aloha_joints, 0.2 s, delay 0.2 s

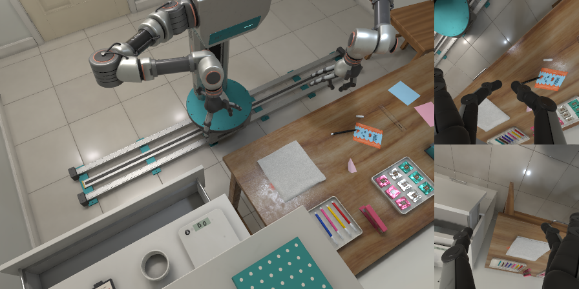R joints 108 63 -100 137 85 -84 -37, 504 -290 884, 26 0 -97, -35 93 -9, 124, tips 0 -72 145, 23 102 129, 0 70 147, -23 101 130. L joints 117 31 -117 78 -65 83 85, 602 192 923, 0 0 -100, 71 70 0, 15, tips 0 17 145, 23 -103 129, 0 -16 147, -23 -102 129. Torso joints 528. Base. Camera 1056 -612 1857, -43 24 -87, 48 88 1
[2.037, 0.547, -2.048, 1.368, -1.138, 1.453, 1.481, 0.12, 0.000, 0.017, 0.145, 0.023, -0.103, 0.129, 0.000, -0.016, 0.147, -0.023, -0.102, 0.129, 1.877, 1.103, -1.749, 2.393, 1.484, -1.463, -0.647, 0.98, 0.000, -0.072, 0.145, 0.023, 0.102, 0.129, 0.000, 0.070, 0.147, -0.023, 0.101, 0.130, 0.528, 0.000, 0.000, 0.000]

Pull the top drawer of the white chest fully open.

[1.968, 0.378, -2.032, 1.261, -1.141, 1.409, 1.554, 0.13, 0.000, 0.017, 0.145, 0.023, -0.103, 0.128, 0.000, -0.016, 0.147, -0.023, -0.103, 0.129, 1.861, 1.090, -1.748, 2.331, 1.497, -1.453, -0.873, 0.74, 0.000, -0.058, 0.146, 0.023, 0.102, 0.129, 0.000, 0.051, 0.147, -0.023, 0.102, 0.129, 0.528, 0.000, 0.000, 0.000]
